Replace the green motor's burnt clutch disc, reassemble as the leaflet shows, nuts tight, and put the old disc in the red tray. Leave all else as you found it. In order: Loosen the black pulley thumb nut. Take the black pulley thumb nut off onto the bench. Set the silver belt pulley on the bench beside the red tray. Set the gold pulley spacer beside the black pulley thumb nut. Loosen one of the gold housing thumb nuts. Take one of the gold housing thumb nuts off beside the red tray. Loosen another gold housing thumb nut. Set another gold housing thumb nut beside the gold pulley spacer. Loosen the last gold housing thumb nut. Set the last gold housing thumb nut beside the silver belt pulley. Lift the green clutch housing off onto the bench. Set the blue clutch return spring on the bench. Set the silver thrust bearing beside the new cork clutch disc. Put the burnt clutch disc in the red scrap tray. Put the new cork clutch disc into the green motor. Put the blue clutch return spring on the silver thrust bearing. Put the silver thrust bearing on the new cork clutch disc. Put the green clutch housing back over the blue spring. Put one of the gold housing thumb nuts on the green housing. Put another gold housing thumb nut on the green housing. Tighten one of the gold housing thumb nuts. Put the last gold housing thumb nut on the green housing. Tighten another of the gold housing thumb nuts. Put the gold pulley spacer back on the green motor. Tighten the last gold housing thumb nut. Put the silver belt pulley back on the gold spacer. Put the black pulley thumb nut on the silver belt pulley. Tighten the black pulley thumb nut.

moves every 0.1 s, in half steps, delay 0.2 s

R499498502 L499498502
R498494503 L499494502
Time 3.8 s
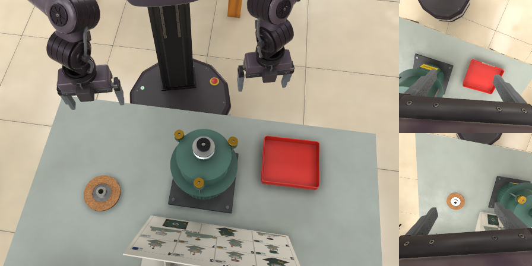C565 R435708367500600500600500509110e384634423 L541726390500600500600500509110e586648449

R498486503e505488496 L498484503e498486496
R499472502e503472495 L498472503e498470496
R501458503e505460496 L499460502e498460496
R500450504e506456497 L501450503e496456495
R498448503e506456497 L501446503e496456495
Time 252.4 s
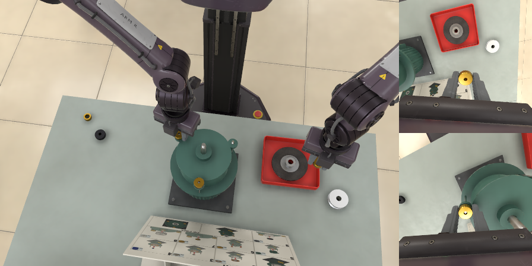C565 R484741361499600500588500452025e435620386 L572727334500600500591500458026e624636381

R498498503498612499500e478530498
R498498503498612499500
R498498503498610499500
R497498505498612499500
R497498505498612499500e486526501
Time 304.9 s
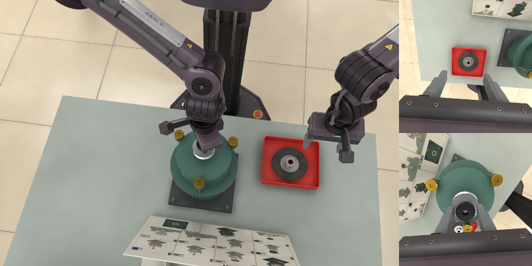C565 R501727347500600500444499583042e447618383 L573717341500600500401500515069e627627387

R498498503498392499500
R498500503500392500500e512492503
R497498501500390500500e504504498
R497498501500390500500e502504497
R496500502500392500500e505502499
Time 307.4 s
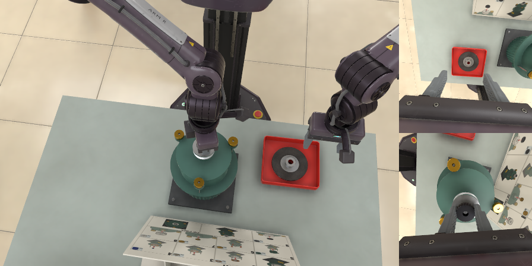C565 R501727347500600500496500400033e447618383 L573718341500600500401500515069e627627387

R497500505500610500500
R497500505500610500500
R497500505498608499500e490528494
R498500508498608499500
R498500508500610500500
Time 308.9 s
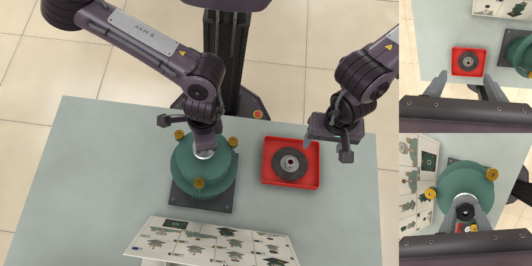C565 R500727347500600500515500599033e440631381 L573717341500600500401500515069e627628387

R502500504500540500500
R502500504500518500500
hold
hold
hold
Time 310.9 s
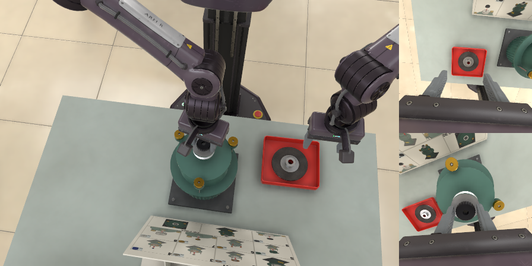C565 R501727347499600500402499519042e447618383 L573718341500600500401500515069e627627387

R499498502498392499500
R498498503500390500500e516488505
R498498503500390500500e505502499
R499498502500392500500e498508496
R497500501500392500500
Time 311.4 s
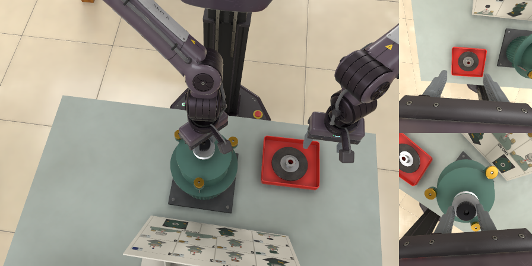C565 R501727347500600500435499424042e451613385 L573717341500600500401500515069e627628387

R496500502500390500500e505500499
R500498504500390500500e499506497
R498498503500390500500e502506497
R499498502500390500500e504504498
R499498502500392500500
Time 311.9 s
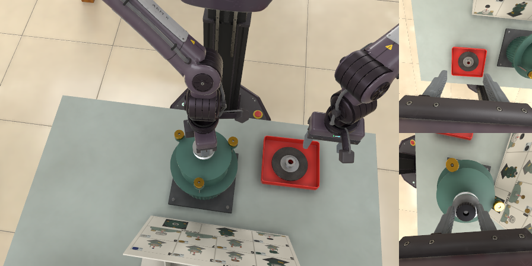C565 R501727347500600500533500406042e451612385 L573718341500600500401500515069e627627387

R498500503502398501479
R498498503500426500500
R498498503500466500500
R498498503500528500500
R498500503500582500500
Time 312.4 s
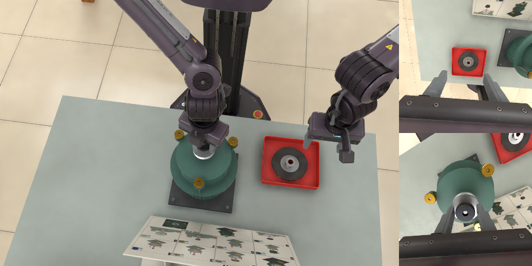C565 R501727347499600500587500451041e455609387 L573717341500600500401500515069e627627387

R497500501500606500500
R496500502498610499500
R496500502498610499500
R496500502500610500500
R498500503500610500500
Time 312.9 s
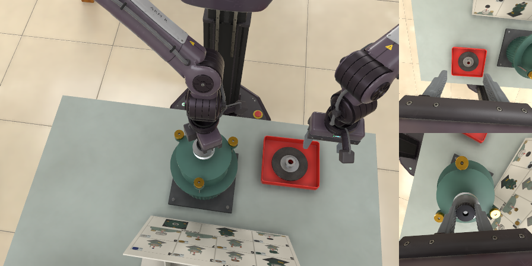C565 R501727347500600500517500401034e448616384 L573718341500600500401500515069e627627387

R497500505500610500500
R497500505500610500500
R497500505500608500500e490526494
R497500505500610500500
R499500506500610500500
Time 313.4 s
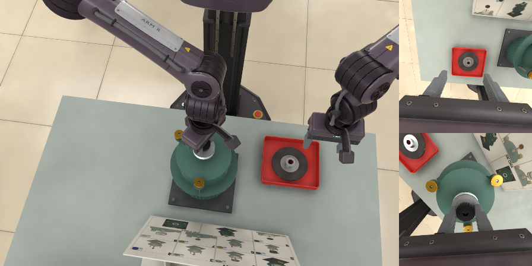C565 R501727347500600500423500436034e443625382 L573718341500600500401500515069e627627387

R499500506500608500500
R499500506500608500500e496524495
R499500506500610500500e501506498
R499500506500610500500e504508498
R500500507500610500500e505502499
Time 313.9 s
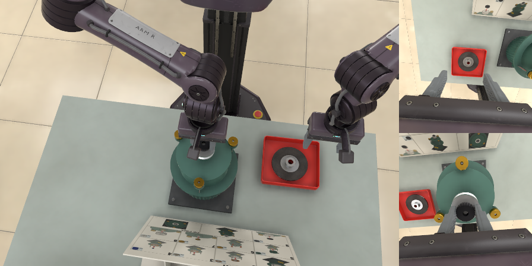C565 R500727347500600500406500535034e440631381 L573717341500600500401500515069e627627387

R500500507500608500500e507494500
R501500505500608500500e505500499
R501500505500608500500e504504498
R501500505498610499500e501506498
R501500505498610499500e503502499
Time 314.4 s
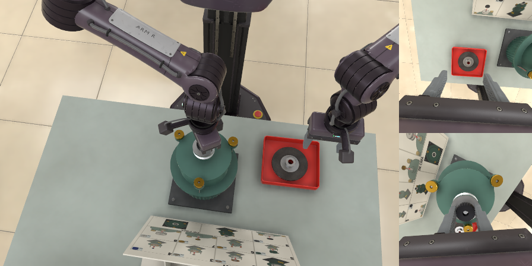C565 R500727347499600500494500600034e440631381 L573717341500600500401500515069e627627387

R502500504500608500500e504506498
R502500504500608500500e504504498
R501500503498610499500e503502499
R501500503498602499514e503504499
R501500503500568500508
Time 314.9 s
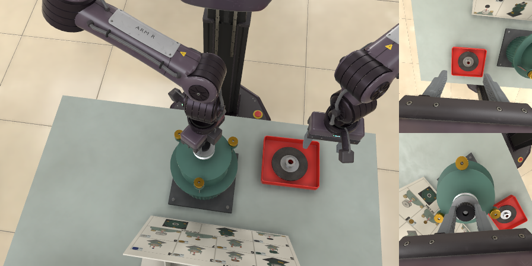C565 R500727347500600500583500556034e440631381 L573718341500600500401500515069e627627387

R501500503500524500500
R501500503498464499500
R499498502500414500500e512472503
R496498502500394500500
R498498503500390500500
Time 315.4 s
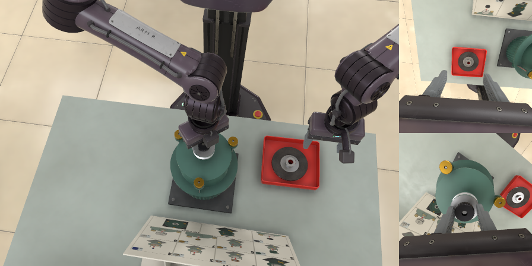C565 R501727347500600500576500564042e441629381 L573717341500600500401500515069e627628387

R498498503500390500500e516470505
R496498502500390500500
R498498503500392500500
R499498502500392500500e522472506
R497498501500390500500
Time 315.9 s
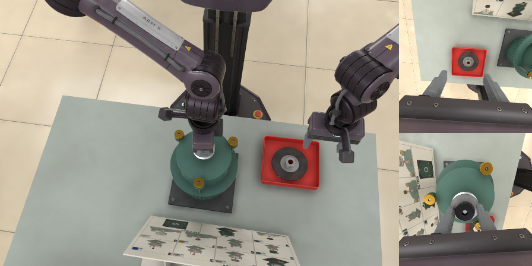C565 R501727347500600500482500598042e445621382 L573717341500600500401500515069e627627387

R498498503500390500500e525470508
R498500503500392500500
R498500503500392500500
R498498503500392500500e510492503
R497498501501392498500e498504499
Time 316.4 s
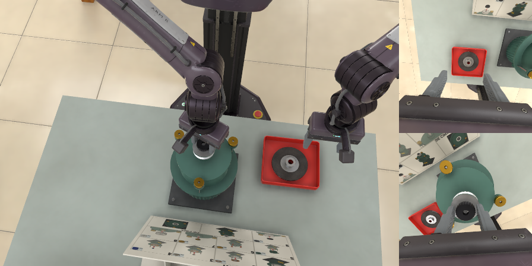C565 R501728347499600500406499534042e451613385 L573717341500600500401500515069e627627387

R497498501501390498500e498508496
R496498502498390499500e505500499
R498498503498392499500e507498500
R500498504500390500500e502506497
R501500503500390500500e500508496
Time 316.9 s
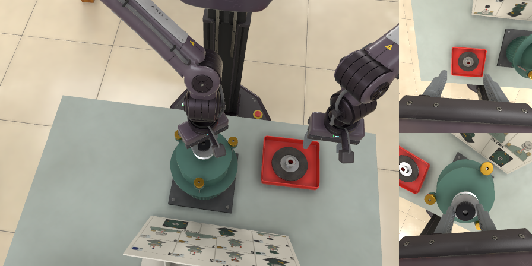C565 R501727347500600500431500428042e451612385 L573717341500600500401500515069e627627387

R499500502500392500500e505500499
R496498502500390500500e507500500
R498498503500390500500e503504499
R498498503500390500500e504504498
R498498503500390500500e504502498
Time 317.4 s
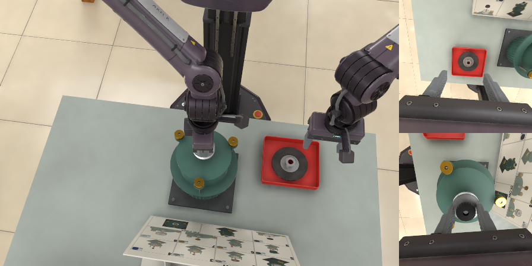C565 R501727347500600500518500402042e451613385 L573718341500600500401500515069e627628387

R499500502500392500500
R499500502500398500479
R498498503500432500500
R498498503500468500500
hold
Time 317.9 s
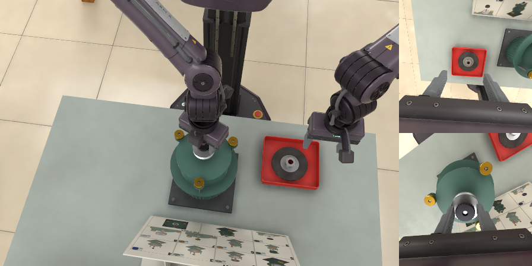C565 R501727347500600500589500454042e454609386 L573718341500600500401500515069e627627387

R499498502500498500500
hold
hold
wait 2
R499498502500546500500
R499498502500594500500
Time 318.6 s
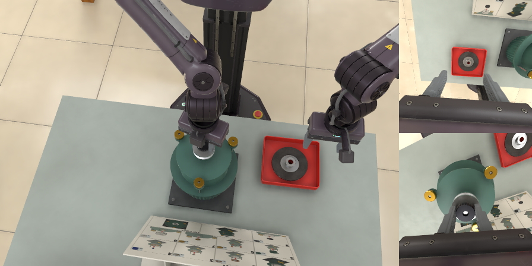C565 R501727347500600500589500454034e455609386 L573717341500600500401500515069e627627387

R499498502500608500500
R496498502498608499500
R496498502498610499500
R496498502500610500500
R498498503500610500500
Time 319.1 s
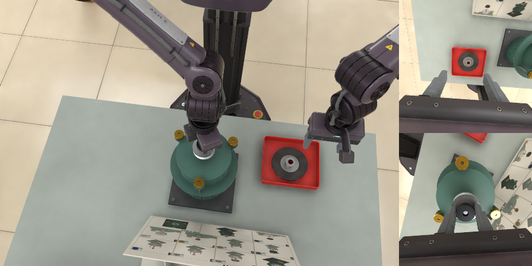C565 R501727347500600500506500400034e448617383 L573718341500600500401499515069e627627387

R497498505498610499500
R497498505498610499500
R497498505500608500500e492528493
R497498505500608500500
R499498506500610500500
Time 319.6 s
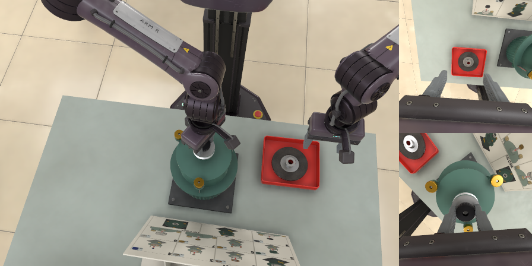C565 R501728347500600500423500436034e442626381 L573718341500600500401500515069e627627387

R499498506500610500500
R499498506500610500500e502516497
R499498506500608500500e505502499
R500498507500608500500e505500499
R500498507501610498500e504506498
